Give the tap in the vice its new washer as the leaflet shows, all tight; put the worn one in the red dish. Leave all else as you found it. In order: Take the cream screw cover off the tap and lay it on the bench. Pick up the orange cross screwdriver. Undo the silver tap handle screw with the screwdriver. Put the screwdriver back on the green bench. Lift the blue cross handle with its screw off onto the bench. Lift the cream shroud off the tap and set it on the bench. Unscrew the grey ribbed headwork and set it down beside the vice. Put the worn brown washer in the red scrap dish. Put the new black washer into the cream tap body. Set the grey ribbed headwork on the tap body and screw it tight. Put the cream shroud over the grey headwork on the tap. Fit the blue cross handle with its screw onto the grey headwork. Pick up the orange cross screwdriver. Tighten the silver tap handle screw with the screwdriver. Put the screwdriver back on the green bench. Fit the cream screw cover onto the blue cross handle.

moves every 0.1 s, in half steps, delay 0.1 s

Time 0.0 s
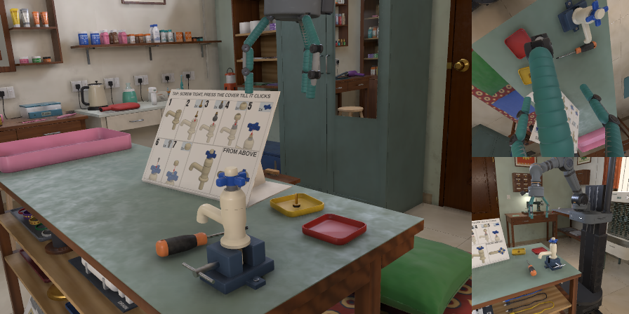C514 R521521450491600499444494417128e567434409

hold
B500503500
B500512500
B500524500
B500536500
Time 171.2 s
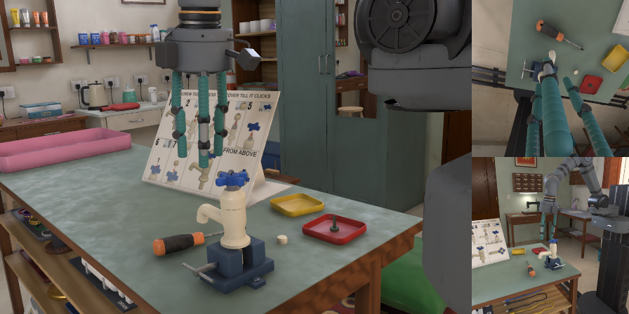C514 R479541425490599513477485596055e518434379

R435580537503436490500
R443584531492440481500
R453586524485444479500
R466590517484446482500
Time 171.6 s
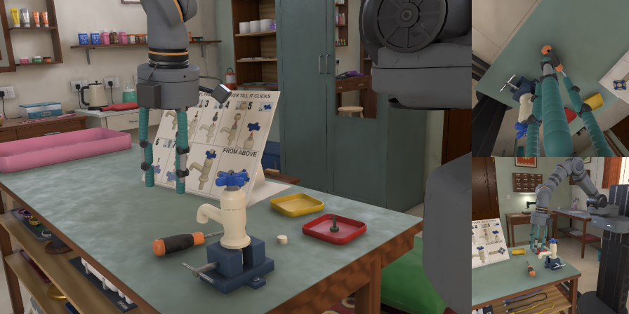C514 R465556433491599510434486574055e505449392

R477584512488454487500
R487570507494468495500
R495548503500484500500
R498522501502494503500
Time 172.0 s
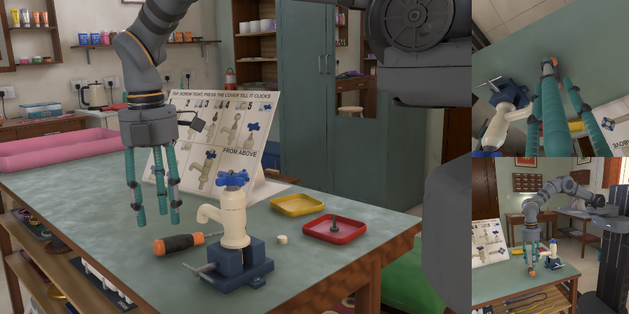C514 R459573436501600499412501548055e496471401

hold
hold
hold
R498526504500502500500
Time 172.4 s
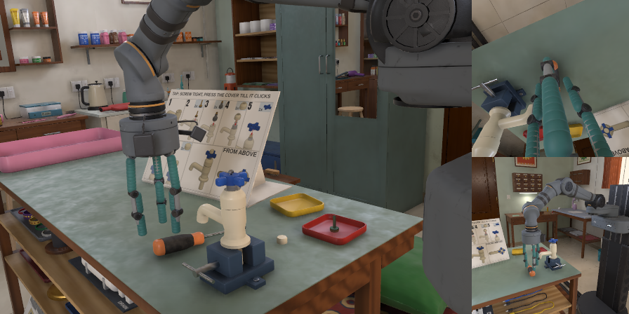C514 R459576436500600500411500546054e496472401

R493548505
R493552505500502500500
R495540503
R500522500
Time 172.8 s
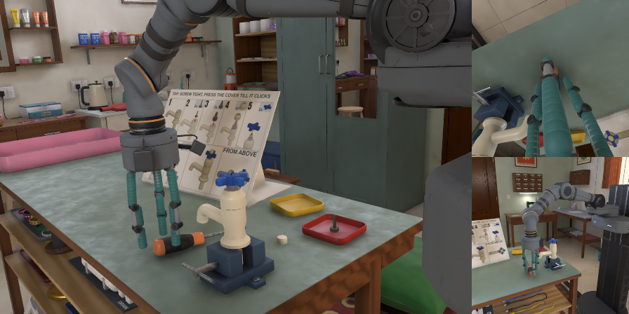C514 R458584437500600500412500547055e495479403

R500506500
hold
hold
R500500500500500500484
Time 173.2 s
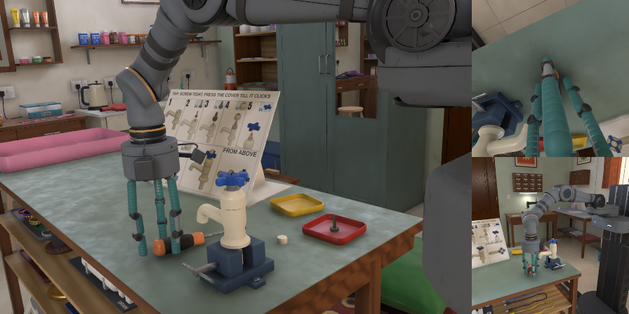C514 R458587437500600500412500547055e494481403

hold
hold
hold
hold
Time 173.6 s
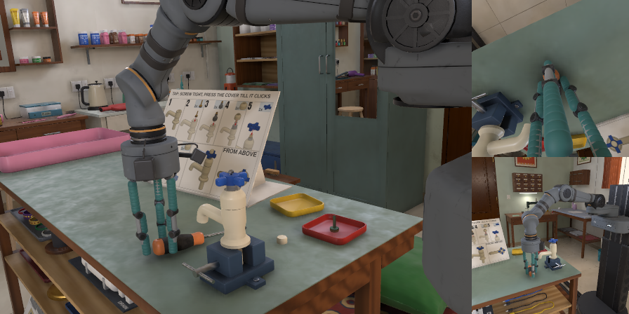C514 R458587437500600500412500547040e494481403

hold
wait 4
R502474503506500491500
R507444507512500479500
R514422510516500471500
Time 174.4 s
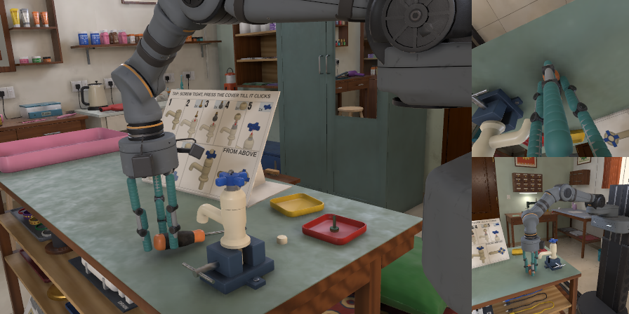C514 R458583437504600503412502547040e494480402

R525412514520500466500
R541414523523500464500
R550422528522500465500
R553436529520500469500
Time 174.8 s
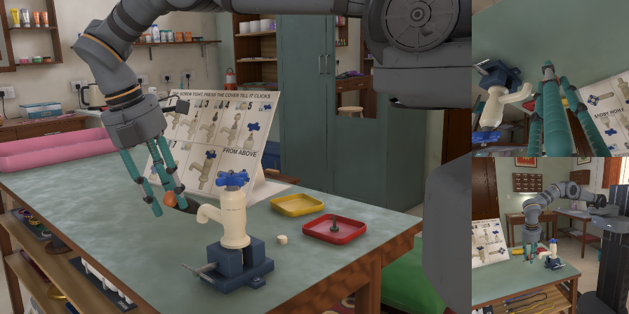C514 R465565441527595517414516548040e489477395

R547452525516500474500
R529474513510500483500
R511490505
hold
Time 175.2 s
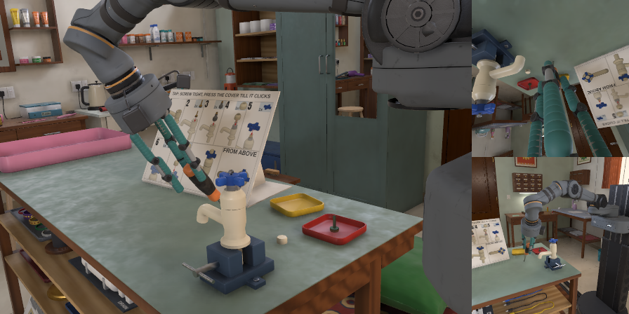C514 R472557445541588525417524550040e488476393

hold
R500500500499500498490
R500500500499500498490
R500500500500500500490
